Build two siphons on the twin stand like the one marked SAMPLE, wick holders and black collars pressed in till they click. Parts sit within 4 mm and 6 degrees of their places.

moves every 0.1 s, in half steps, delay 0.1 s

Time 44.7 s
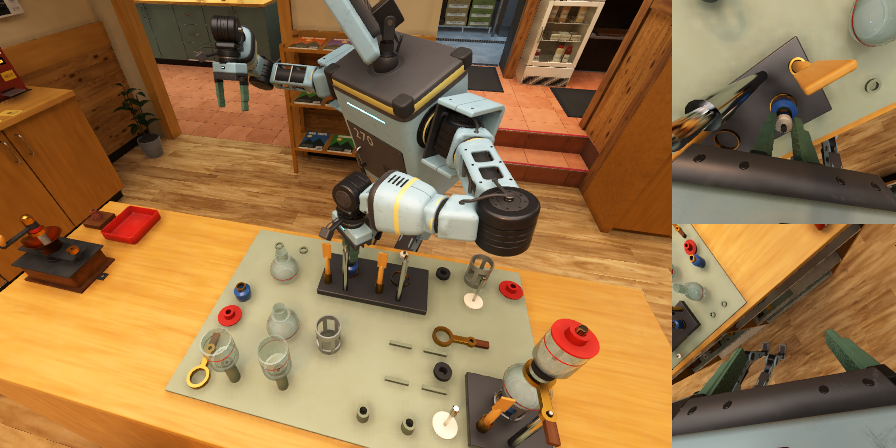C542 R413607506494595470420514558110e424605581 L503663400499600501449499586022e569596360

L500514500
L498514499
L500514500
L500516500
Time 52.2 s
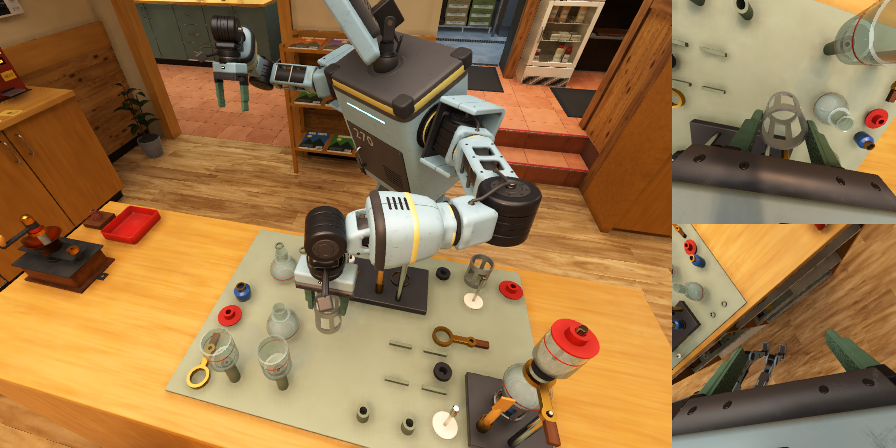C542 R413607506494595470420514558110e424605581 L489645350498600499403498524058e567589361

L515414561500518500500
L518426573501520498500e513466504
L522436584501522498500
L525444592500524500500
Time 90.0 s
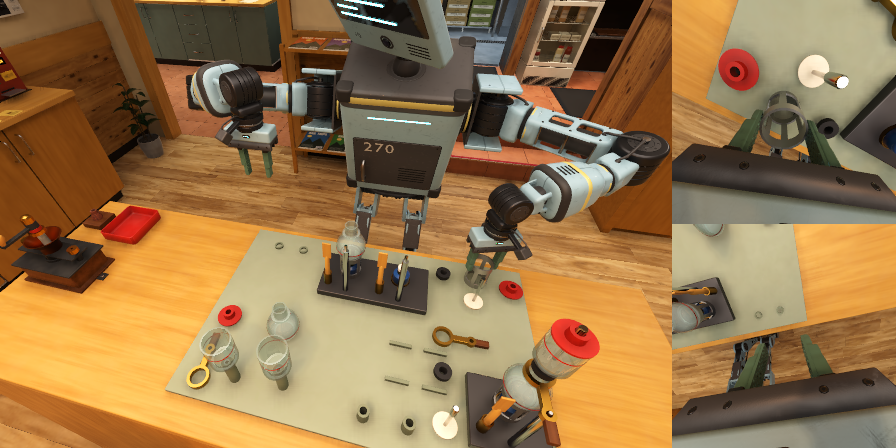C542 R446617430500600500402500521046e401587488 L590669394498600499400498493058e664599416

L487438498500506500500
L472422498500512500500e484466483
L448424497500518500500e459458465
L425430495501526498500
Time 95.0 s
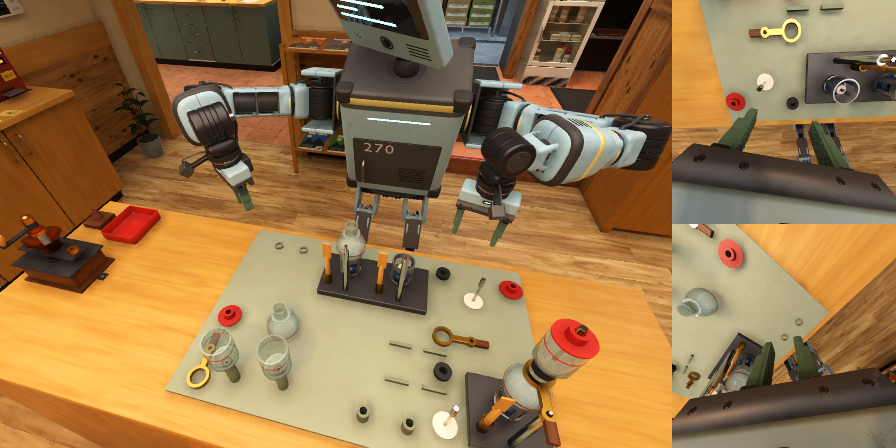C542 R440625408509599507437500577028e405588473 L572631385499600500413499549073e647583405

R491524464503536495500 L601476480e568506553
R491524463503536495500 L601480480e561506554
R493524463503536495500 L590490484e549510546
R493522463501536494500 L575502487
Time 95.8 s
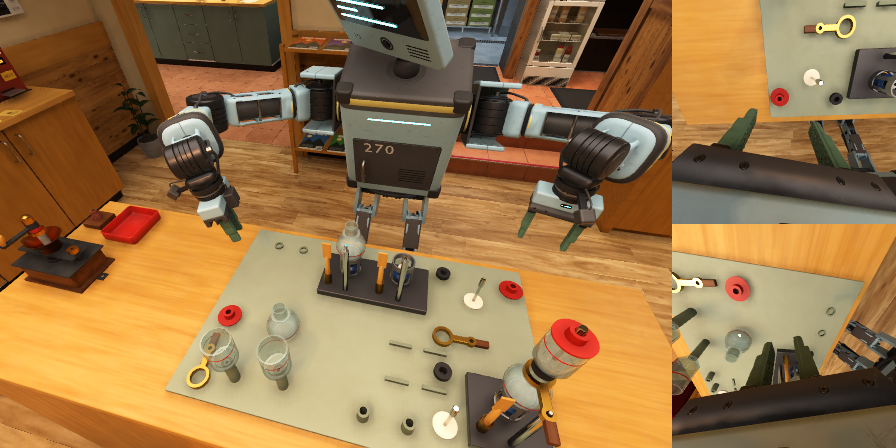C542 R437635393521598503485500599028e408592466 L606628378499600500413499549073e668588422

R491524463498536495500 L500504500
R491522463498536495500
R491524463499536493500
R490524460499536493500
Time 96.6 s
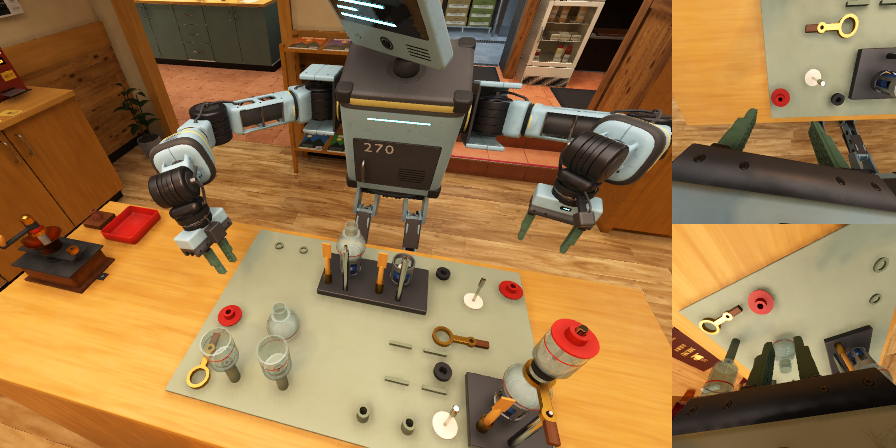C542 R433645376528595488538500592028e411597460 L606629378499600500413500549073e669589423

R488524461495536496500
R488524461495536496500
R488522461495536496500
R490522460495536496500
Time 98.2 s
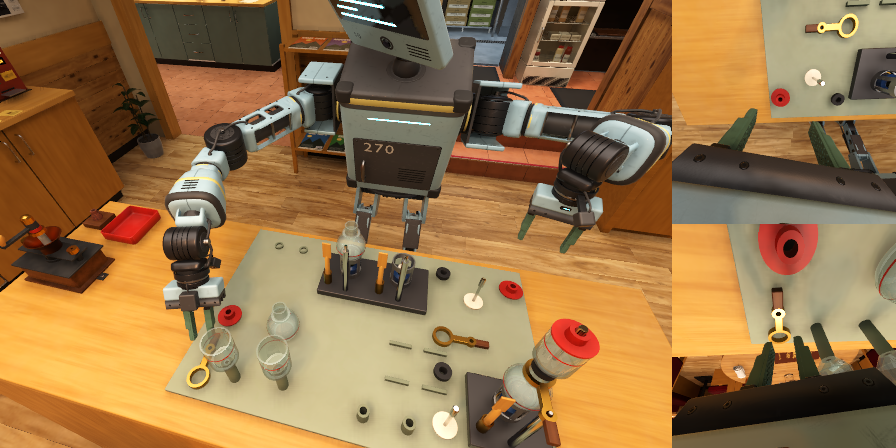C542 R423666343505588452600500510028e422606445 L606629378499600500413500549073e669588423

R488540474496524500500
R493534483497514501500
R496526494
hold
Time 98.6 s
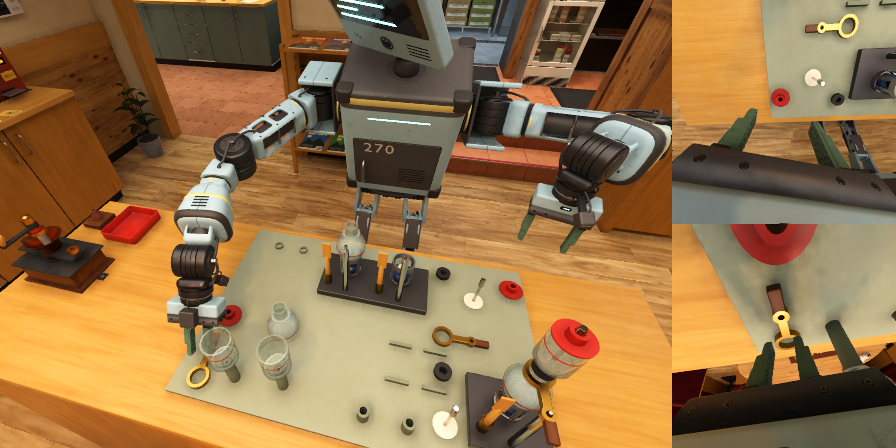C542 R420675337496586450600500491028e429611440 L606629378499600500413500549073e669588422

R500502500
hold
hold
R504510500500502500500
R509520500500504500500
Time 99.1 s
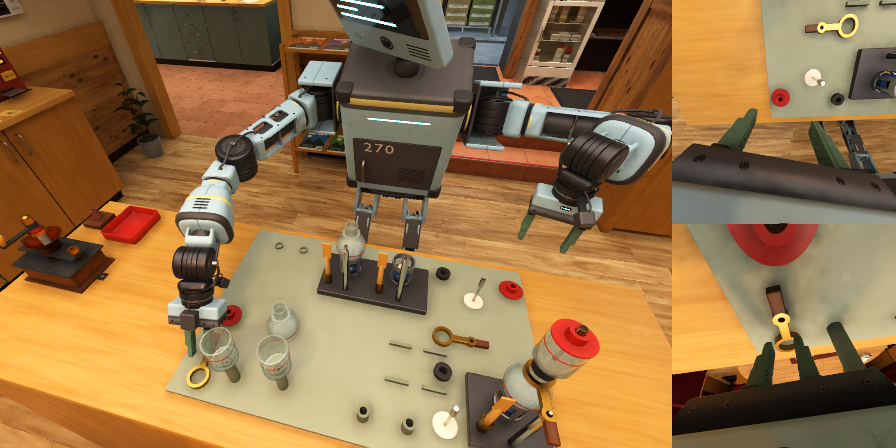C542 R420676337496586450600500491028e430612440 L606629378499600500413500549073e669588423

R507526499
R503526499
R500520500
R500512500
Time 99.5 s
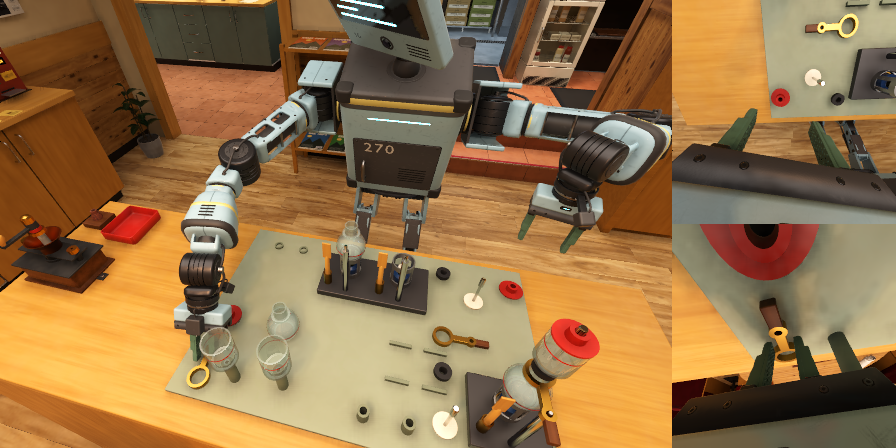C542 R422681337495586450599500489028e431614439 L606629378499600500413500549073e669588423

hold
hold
R500500500499500502472
hold
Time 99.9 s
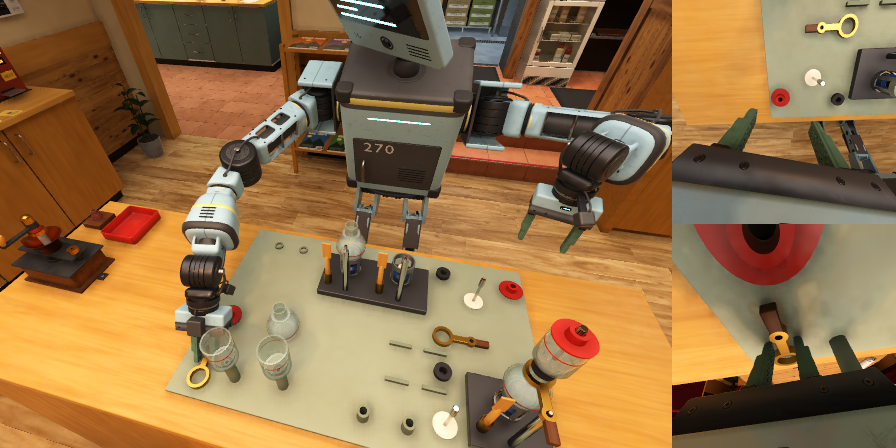C542 R422682337495586450599500489028e432615439 L606629378499600500413500549073e669588423

hold
R500498500
R500496500
R501480503
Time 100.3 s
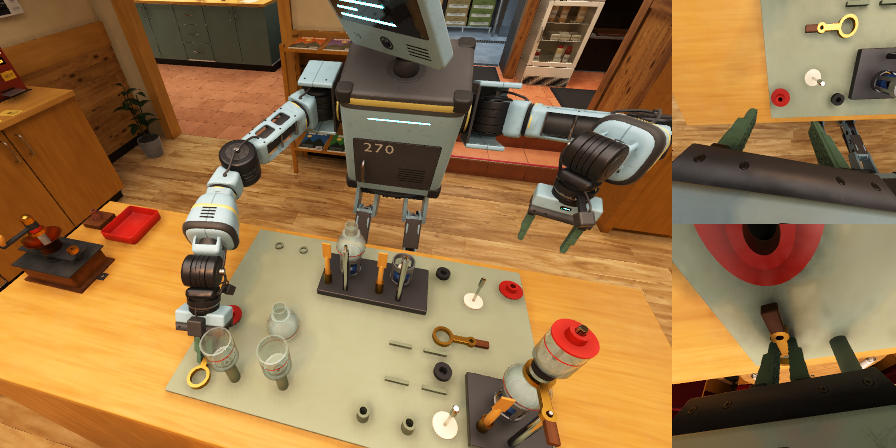C542 R422682337494586449599500489013e431615439 L606629378499600500413500549073e669588423

R504462506500498500500
R511450519500486500500
R522448533500474500500
R526456539501466498500
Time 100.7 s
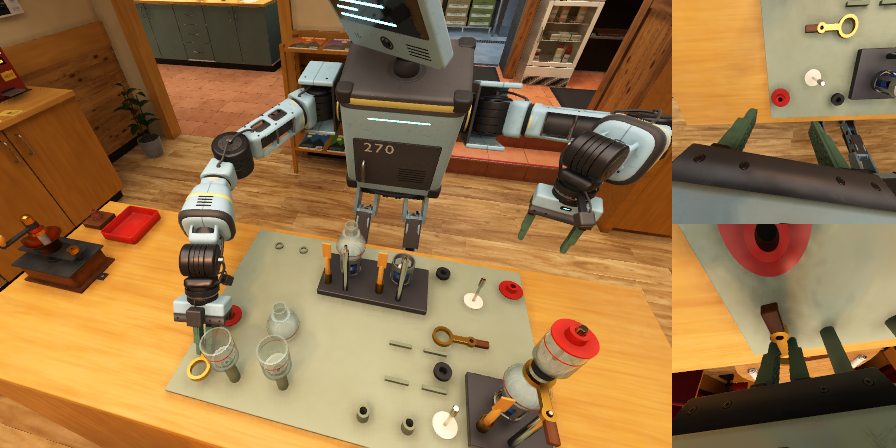C542 R423674339497586449600501496013e427611442 L606629378499600500413500549073e669588423

R527464540501462498500
R529472541500462500500
R529472541500462500500
R528474543500462500500
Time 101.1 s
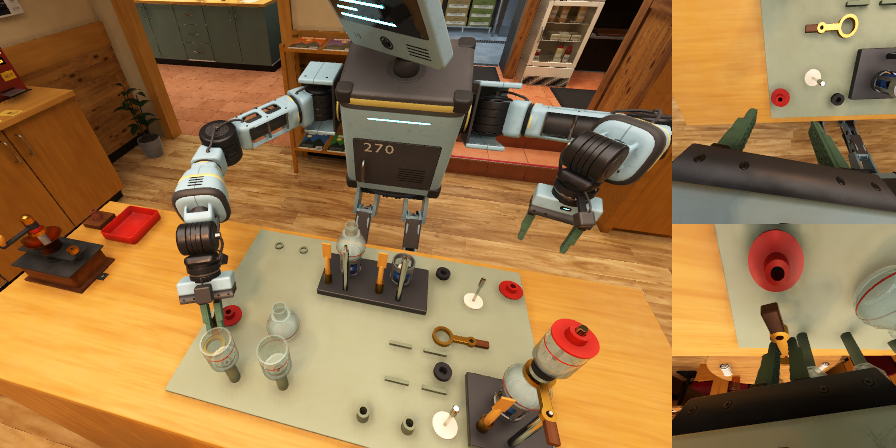C542 R429667348511586450597501523013e417607451 L606629378499600500413500549073e669588423

R527474542500462500500
R528476543500462500500
R528478543503462499500e483488525
R527478544503462499500
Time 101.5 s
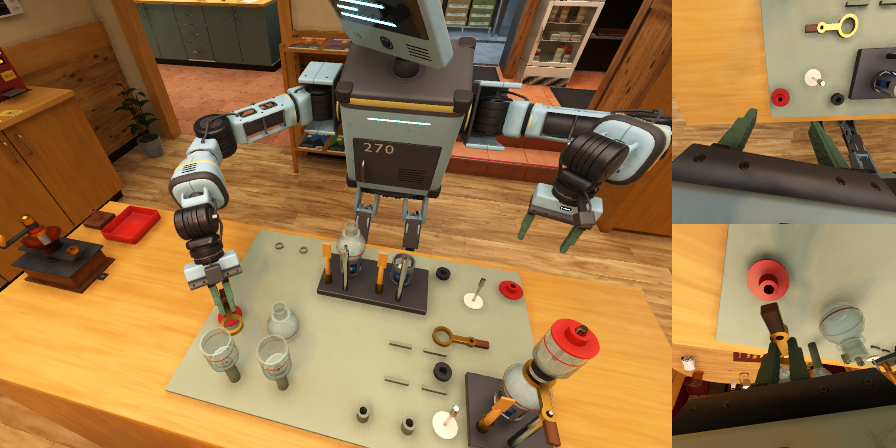C542 R435662358524586455587501549013e412605458 L606629378499600500413500549073e669588423

R527478544500462500500
R527476544500462500500
R527478544500462500500
R526476543500462500500
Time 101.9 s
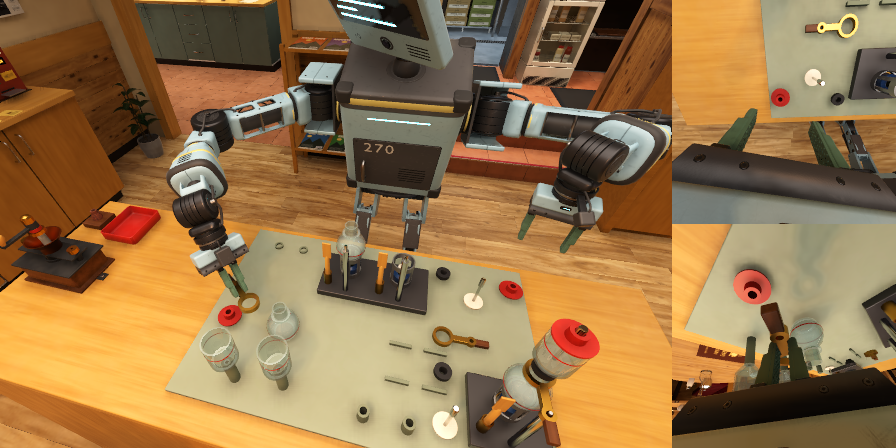C542 R440657366534586463572501569013e409604463 L606629378499600500413500549073e669588423

R525478545502462501500
R527476546502462501500
R527476544501462498500
R525478545501462498500
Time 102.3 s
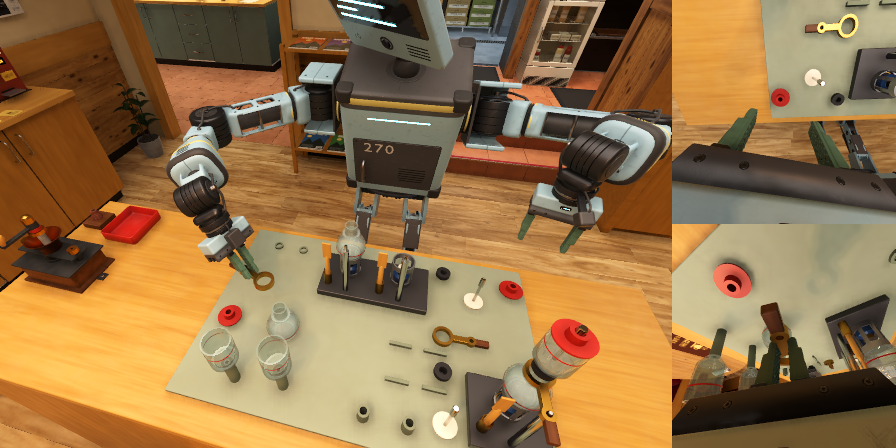C542 R446652376543587474550501587013e407603466 L606629378499600500413500549073e669588423

R527478546500462500500
R527476544502462501500
R528474543502462501500
R532474540500462500500e502486496
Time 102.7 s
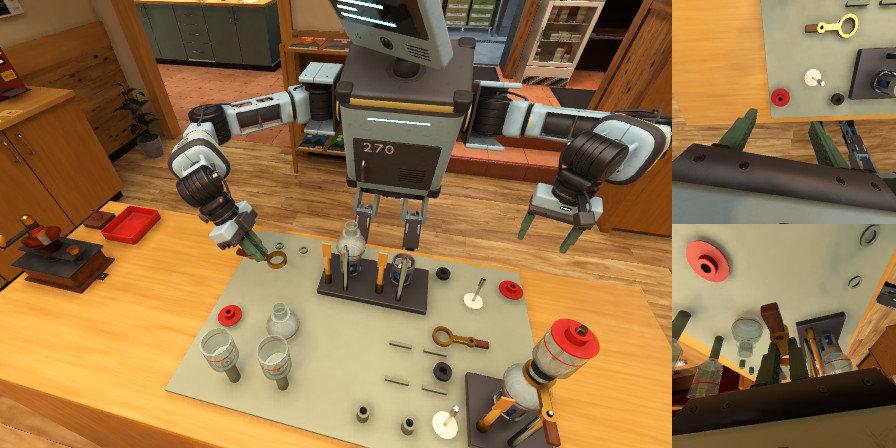C542 R452647387549587489520501598013e406602468 L606629378499600500413500549073e669588423

R533476538500462500500
R536474535500462500500
R539476530502462501500
R541472524500462500500
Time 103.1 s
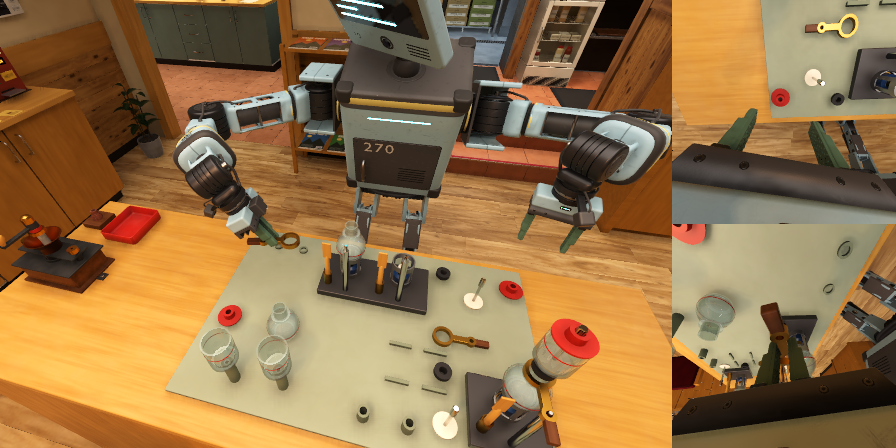C542 R460641395550587503492501600013e407599467 L606629378499600500413500549073e669588423

R542474518500462500500
R544474515500462500500
R544476510502464501500
R545478504502464501500
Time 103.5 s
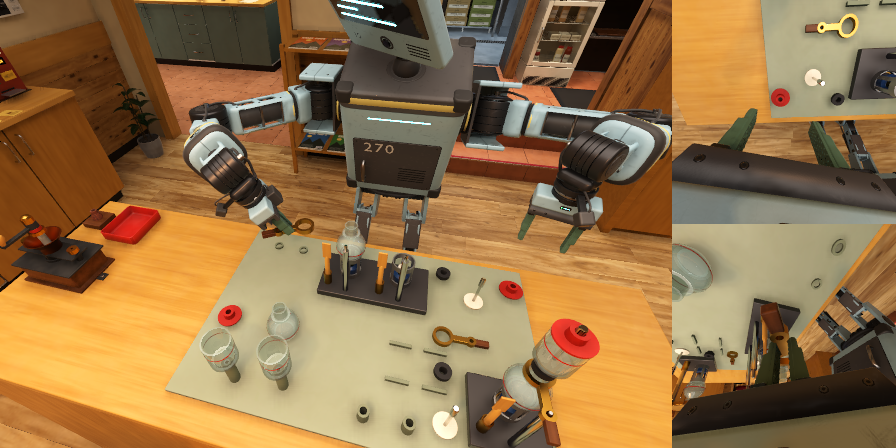C542 R469636399546587517464501593013e410598460 L606629378499600500413500549073e669588423

R547478500501462498500
R545480495501462498500e539484452
R543480494500462500500
R544480492499462502500
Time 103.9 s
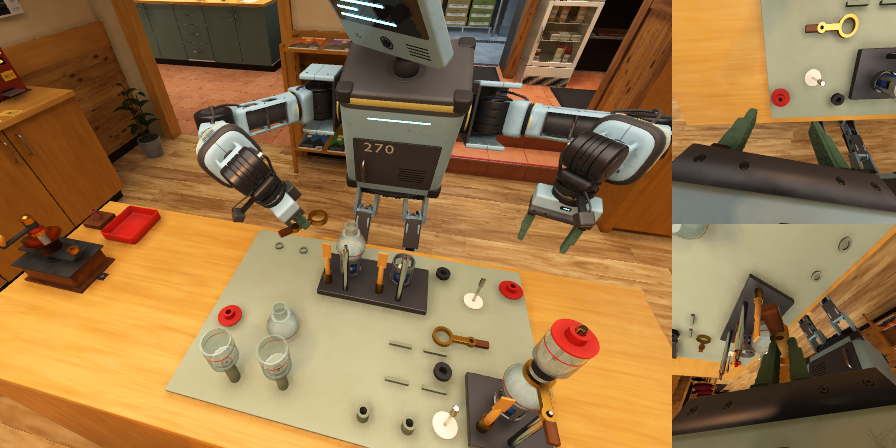C542 R478631398540587530440500580013e418595450 L606629378499600500413500549073e669588423

R545480490500462500500
R543482490500464500500
R542484491500464500500e554476457
R541484489500462500500e555462464
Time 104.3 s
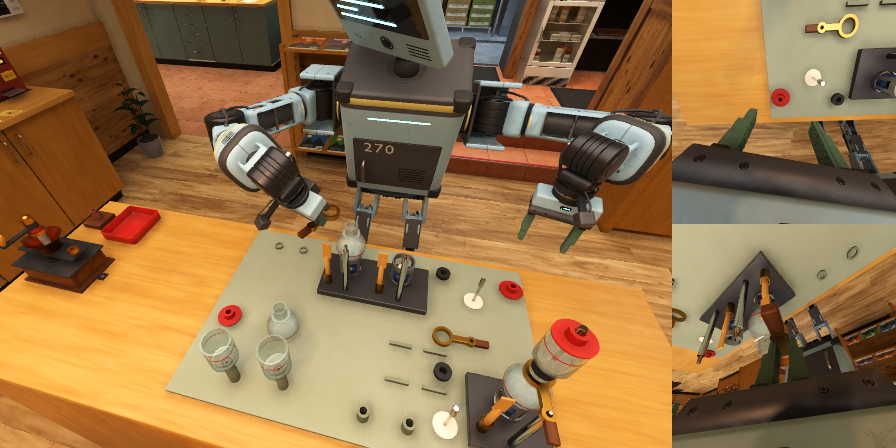C542 R487627396530587540420500560013e428593440 L606629378499600500413500549073e669588423

R541486489500462500500e561452465
R543490490500462500500e564454469
R543492490498464499500e565458471
R541508489498470499500e559474475
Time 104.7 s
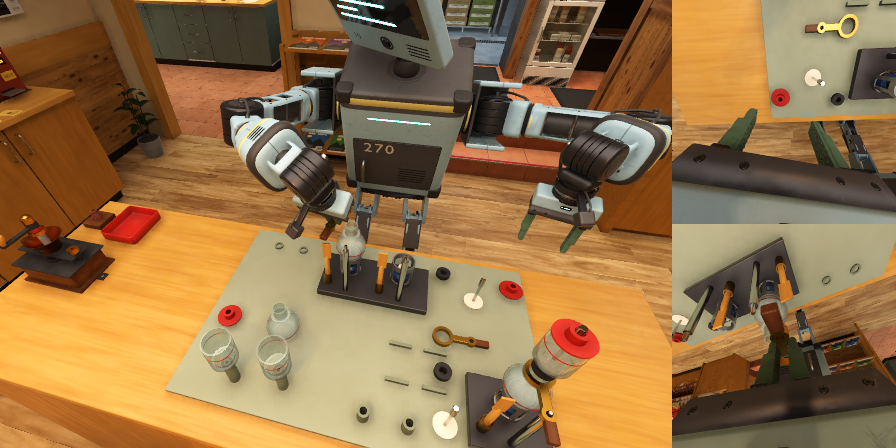C542 R496625394517587547406500535013e441584433 L606629378499600500413500549073e669588423

R537520487499478502500e550496480
R523530493499488502500e530508483
R508528497
R498520499
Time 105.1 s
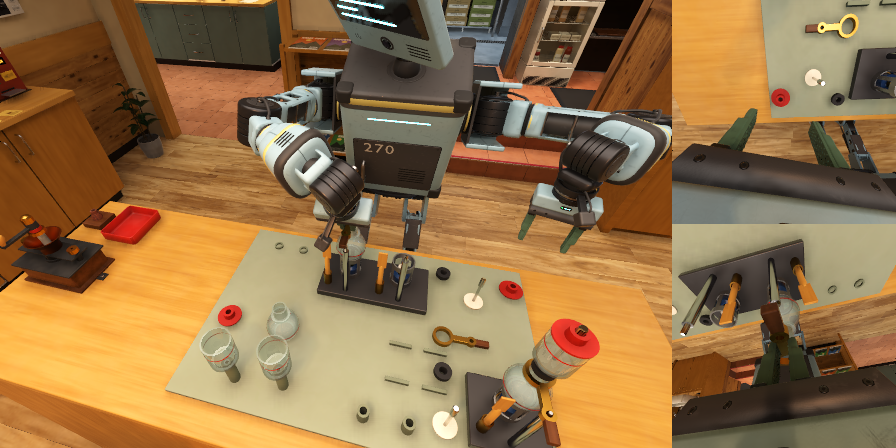C542 R503629392510587548402499521013e451581428 L606629378499600500413500549073e669588423

hold
hold
hold
R502510501503500499500
R503518499505500498500
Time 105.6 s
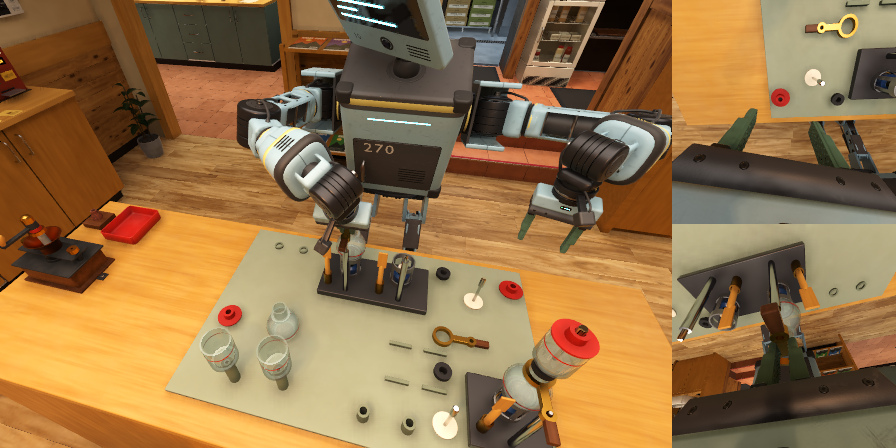C542 R502631392510587548402500522013e451582428 L606629378499600500413500549073e669589422

R503520499
R501518498
R500528500
R500540500
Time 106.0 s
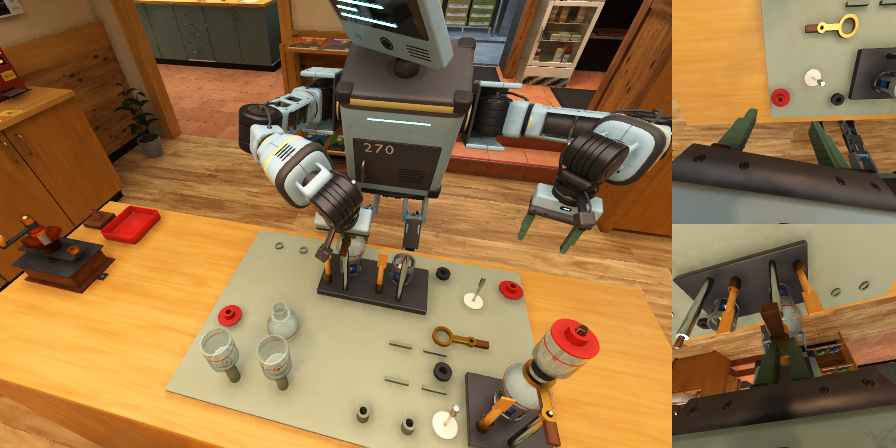C542 R503634392511586550402500522013e452585427 L606629378499600500413500549073e669589422

R500538500
R500514500
hold
hold
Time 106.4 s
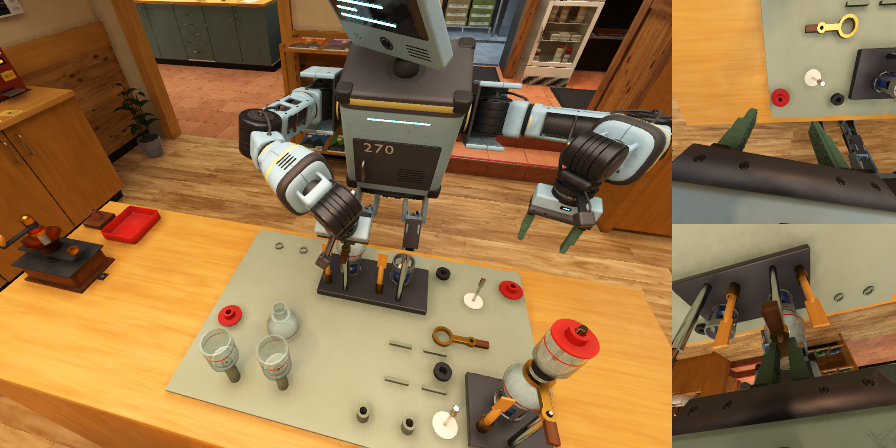C542 R503639392511586550402500522013e451588427 L606629378499600500413500549073e669589422

R500504500502500501500
hold
R500506500502500501515
hold
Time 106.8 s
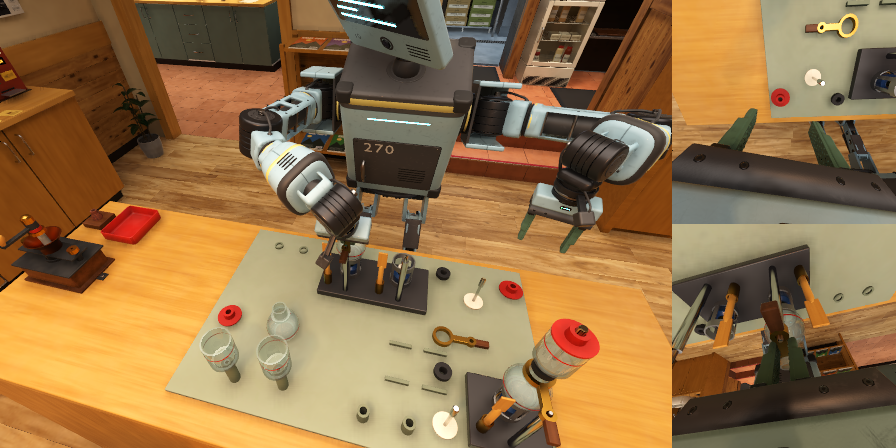C542 R503640392511586550402500522013e451588427 L606629378499600500413500549073e669589422

R500502500
hold
R500494500
R500480500
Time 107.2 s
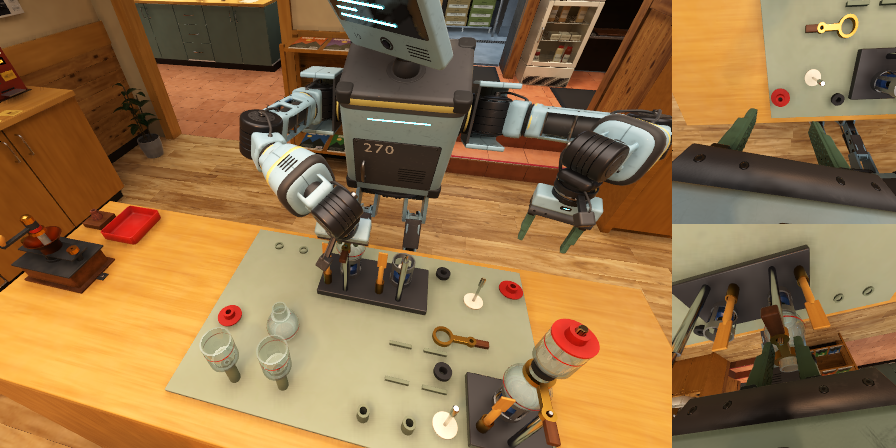C542 R503640392510586550402499522028e451588427 L606629378499600500413500549073e669589422

R498464499
R489448490496506500500
R477444478490512502523
R463464467487520505500
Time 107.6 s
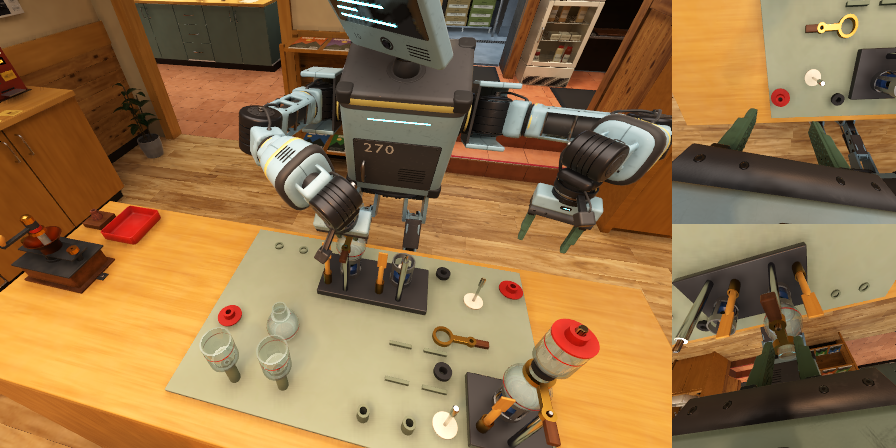C542 R502635392511586550402499522028e451585427 L606629378499600500413500549073e669589422

R456492459484526506500e478482514
R452514452481530507500
R450522452480530508500
R449528453482530509500
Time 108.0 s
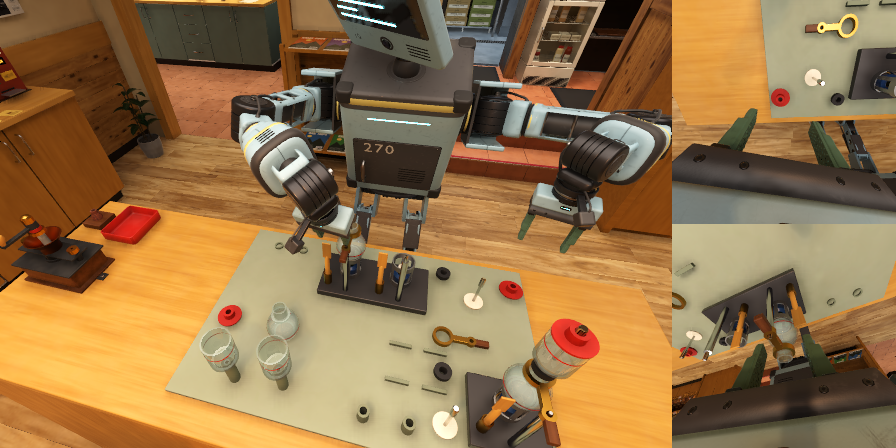C542 R493630383515592536408500540051e447581430 L606629378499600500413500549073e669588423

R449528453481530511500
R451530454481530511500
R449530453483530512500
R448532455485530513500
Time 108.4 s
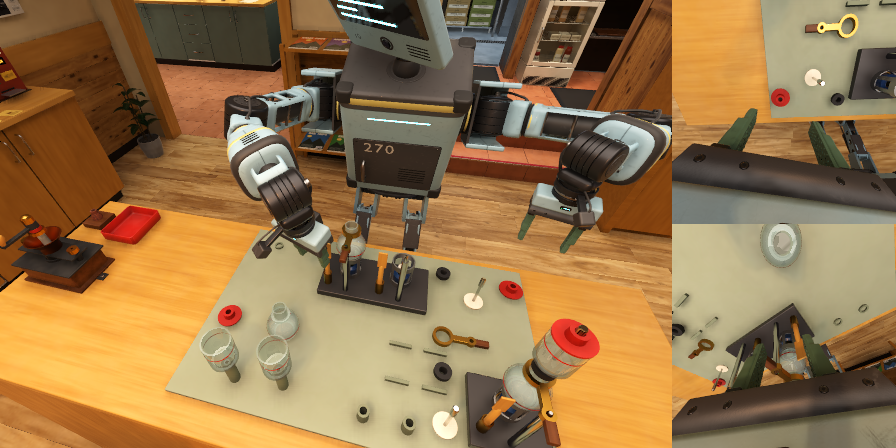C542 R484635374515596522418500557051e442582432 L606629378499600500413500549073e669589423

R450534456484528515500
R450538456486528515500
R451542459486530515500
R457544464489526513500e507510495
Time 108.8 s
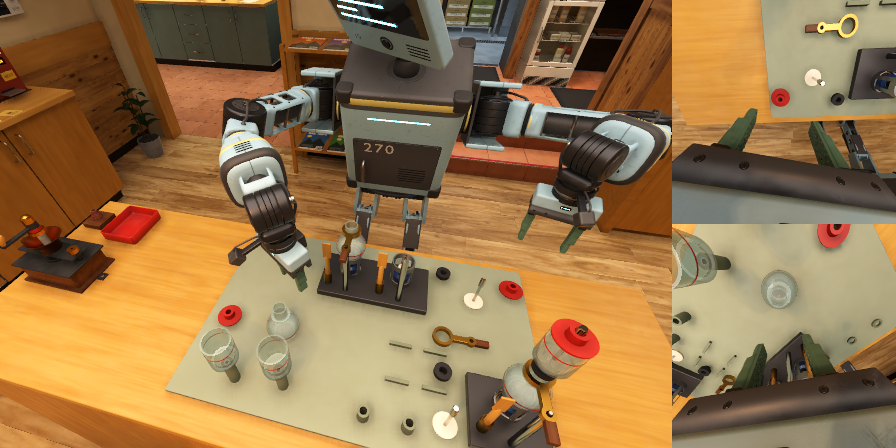C542 R473642364509599508432500573051e441585432 L606629378499600500413500549073e669589423

R465542472492518512500
R478536481495510506500
R489530490496504503500
R496518498
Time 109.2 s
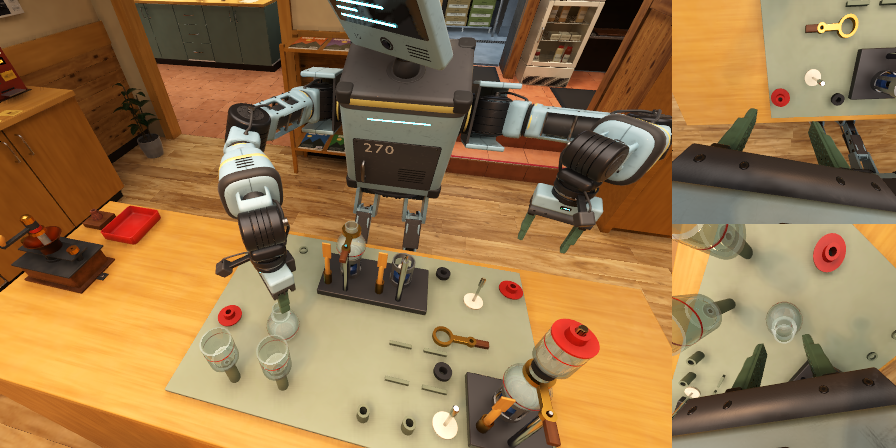C542 R464652357500600500446500584051e443588431 L606629378499600500413500549073e669589422

R500506500
hold
hold
R499510502
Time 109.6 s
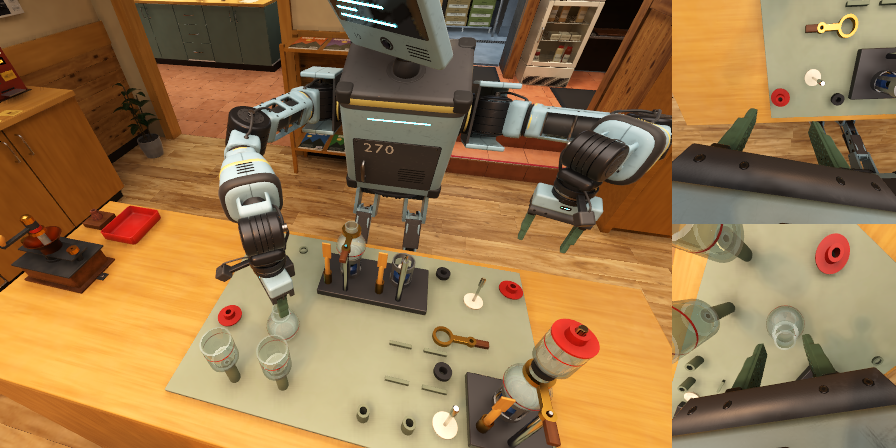C542 R464654356500600499446501584051e443589431 L606629378499600500413500549073e669589422

R497520501502502501500
R497526501
R500524500
R498524499
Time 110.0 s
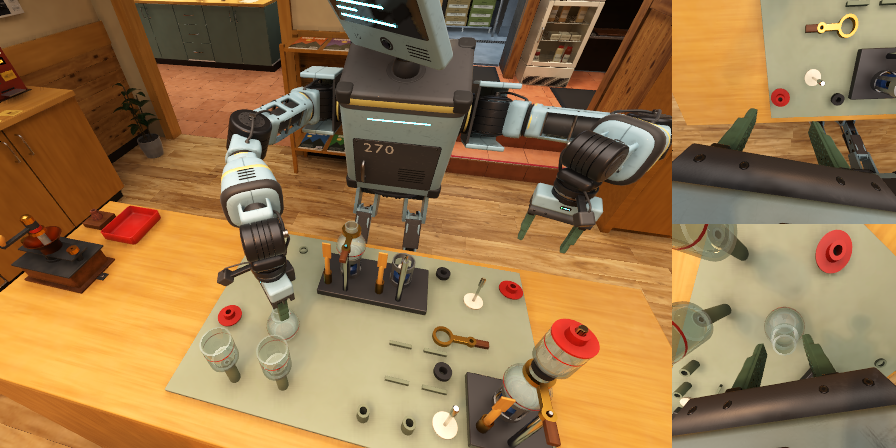C542 R463658356500600500447500585051e443591430 L606629378499600500413500549073e669589422

R497524501
R500518500
R500510500
R500504500
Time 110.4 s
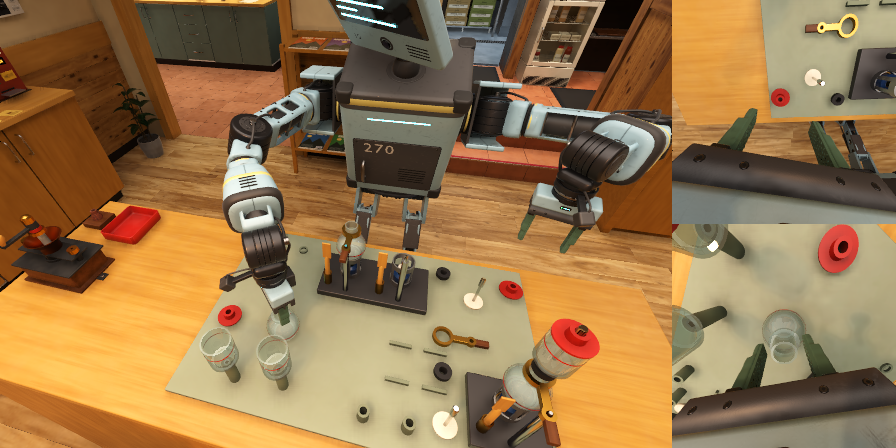C542 R463663356500600500447500585051e443593430 L606629378499600500413500549073e669589422

hold
hold
R500500500500500500493
hold
R500500500500500500493
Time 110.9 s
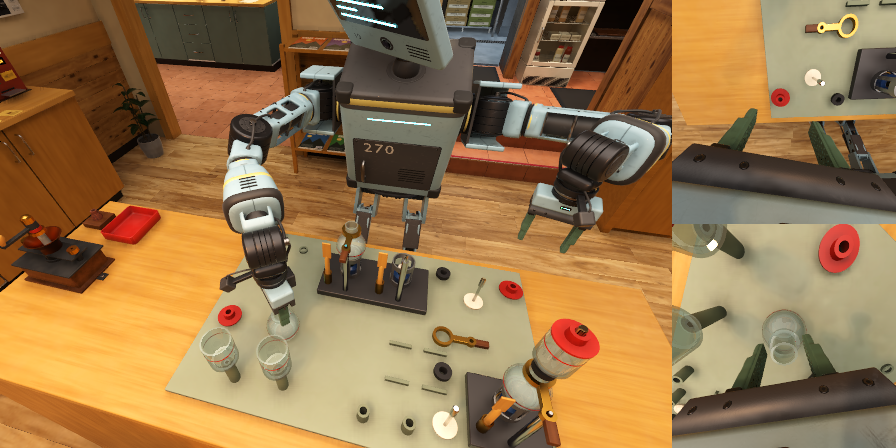C542 R463663356500600500447500585045e443593430 L606629378499600500413500549073e669589422

hold
R500500500500500500493
hold
R500500500500500500493
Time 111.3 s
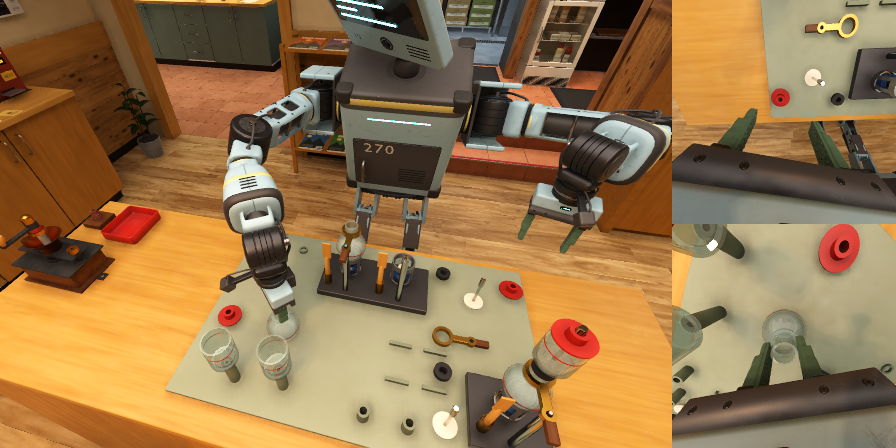C542 R463663356500600500447500585033e443593430 L606629378499600500413500549073e669589422

hold
R500500500500500500493
hold
R500488500
R500470500
R501444498500498500500
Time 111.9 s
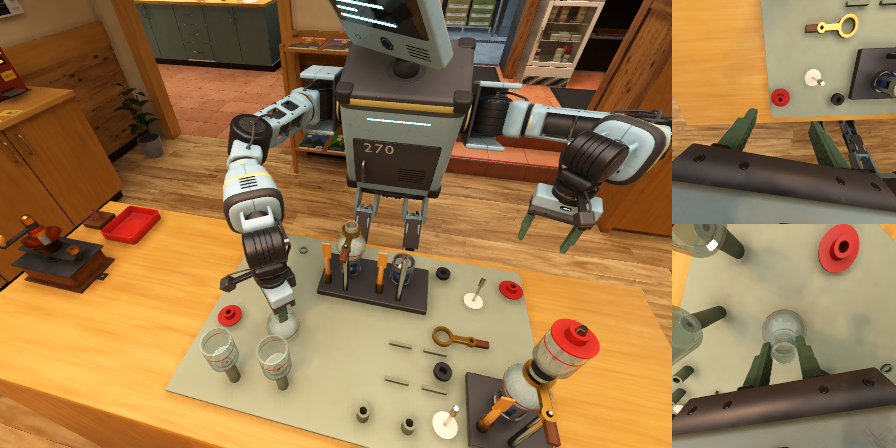C542 R463663356499600500447500585032e443593430 L606629378499600500413500549073e669589422

R500422500500496500500
R502404501500492500500
R502394501501490498500
R505392503501488498500
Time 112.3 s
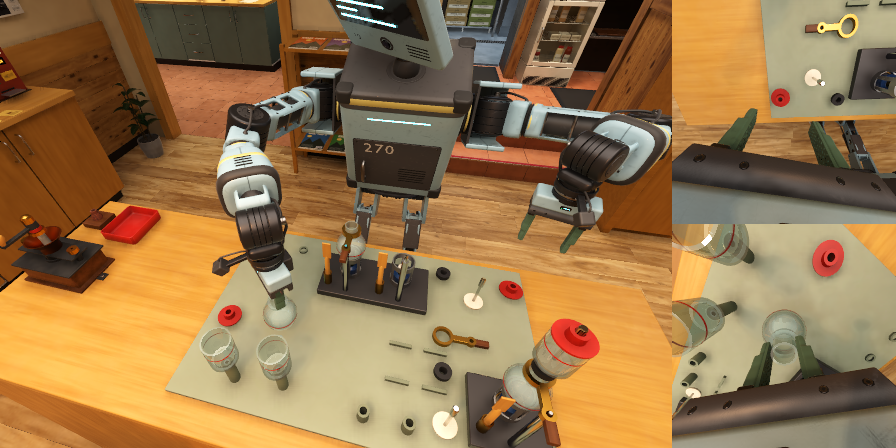C542 R463647356499600500444500583032e443586431 L606629378499600500413500549073e669589422

R513390506500486500500
R529396514500484500500e517444510
R547408523500480500500
R565422531500476500500
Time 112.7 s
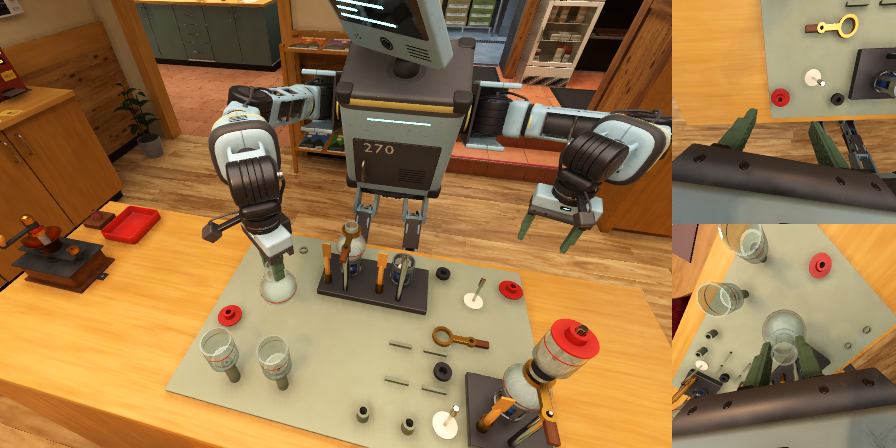C542 R466624358500600500436500577032e446575432 L606629378499600500413500549073e669589422

R581442539500472500500
R591456542500470500500
R595468543500468500500
R596474544500468500500
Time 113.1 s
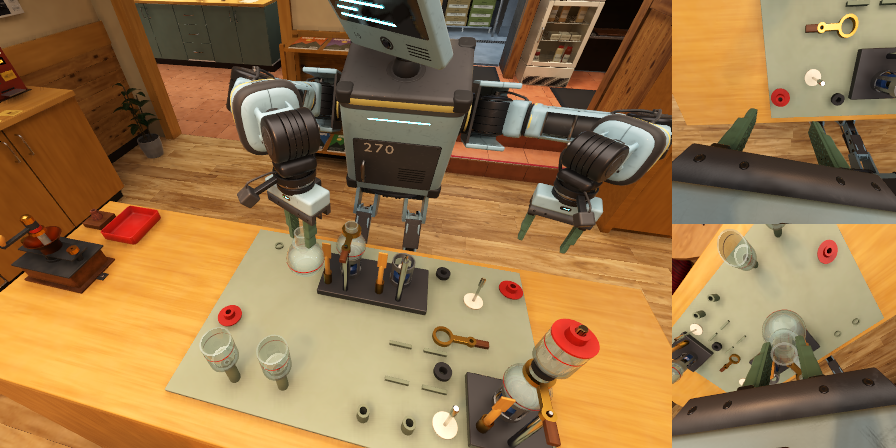C542 R482611366499600500422500563032e449567435 L606629378499600500413500549073e669588423

R598476545501468498500
R597476547501468498500e530476501
R597476547500468500500
R597478547500468500500
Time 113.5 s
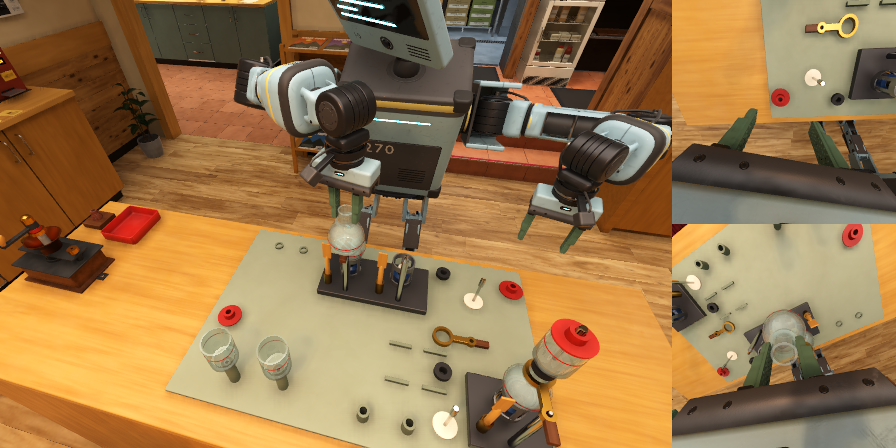C542 R503605375500600500409500542032e454562434 L606629378499600500413500549073e669588423

R598480545500468500500
R596490544500468500500
R595506543500470500500
R583534540501472498500
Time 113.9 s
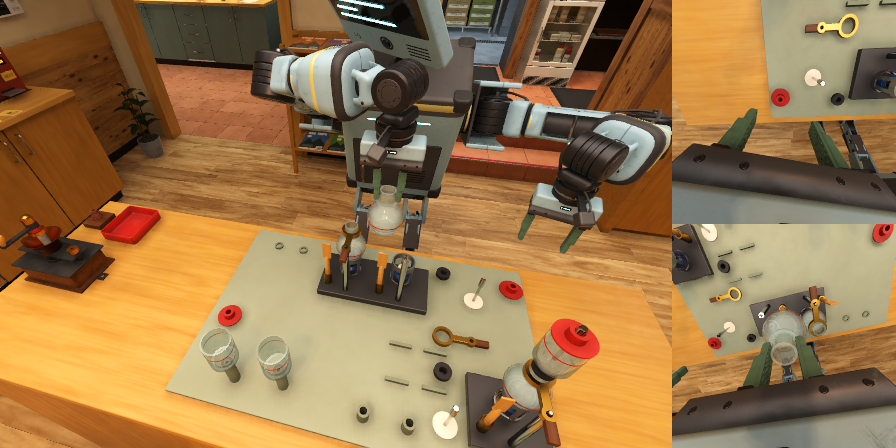C542 R524602385499600500402499519032e464559433 L606629378499600500413500549073e669588422

R563568530501476498500e525518485
R540592517500482500500
R519600507500486500500
R505596503500490500500
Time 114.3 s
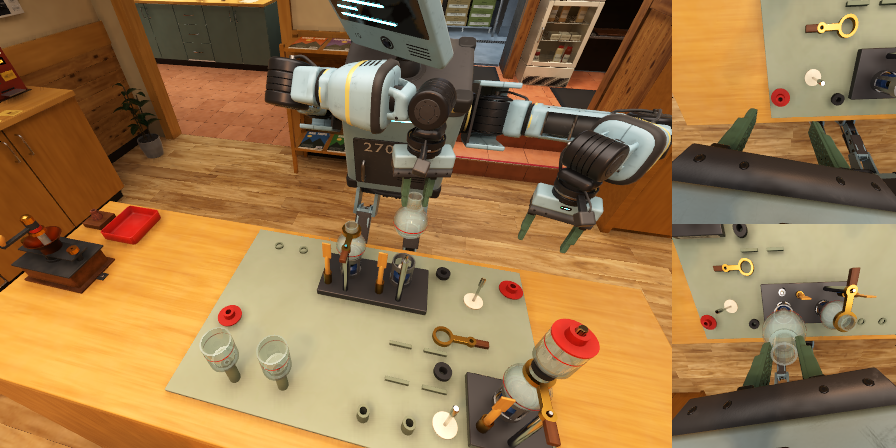C542 R537612392500600500400500503032e471562430 L606629378499600500413500549073e669588423

R500582500500494500500
R500560500
R500544500500498500500
R500526500
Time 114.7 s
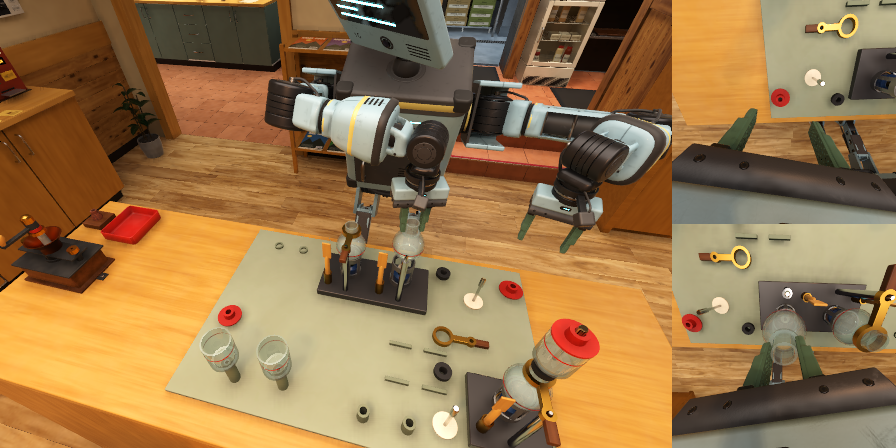C542 R539632392500600500400500496032e470571426 L606629378499600500413500549073e669588423

R498512499
hold
hold
hold
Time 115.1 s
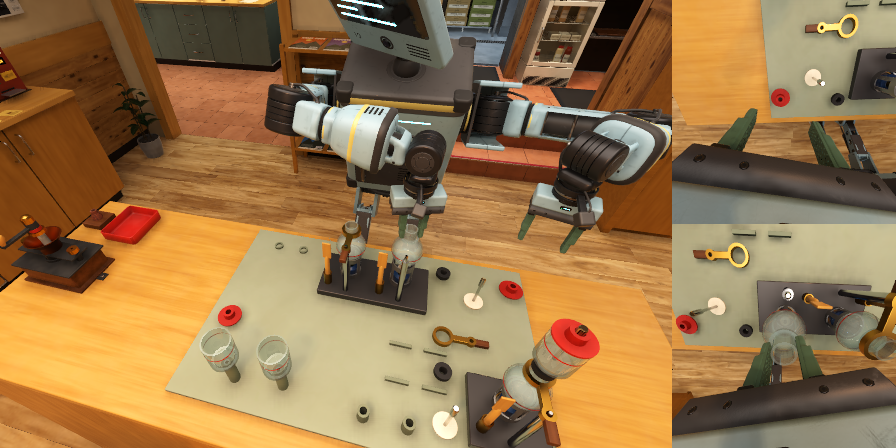C542 R539636392500600500400500495032e469573426 L606629378499600500413500549073e669588423

R497508501
R497516501
R497518501
R500516500
R500514500
